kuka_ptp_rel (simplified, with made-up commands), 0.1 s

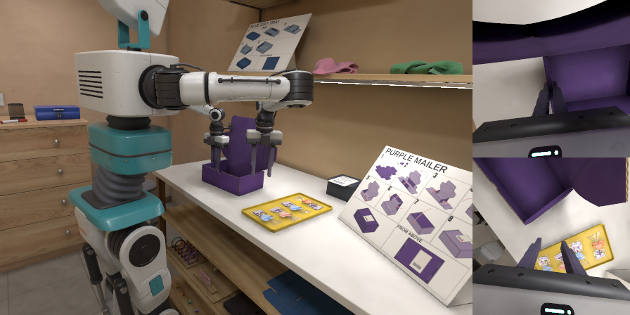R joints 95 47 -106 104 90 -77 10, 455 -223 117, 0 0 -100, 72 -69 0, 51. L joints 85 20 -106 80 89 -72 61, 500 89 47, -1 1 -100, 0 -100 -1, 9. Torso joints 408. Base. Camera -373 -859 459, 71 66 -26, 69 -72 5

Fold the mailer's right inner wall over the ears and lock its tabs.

R: PTP_REL {A1 -0.16, A2 0.71, A3 0.05, A4 -0.90, A5 -0.06, A6 -0.03, A7 -4.50}
L: PTP_REL {A1 -0.10, A2 -0.05, A3 -0.01, A4 -0.16, A5 -0.03, A6 0.07, A7 -0.09}
L: GRIP(29.9)
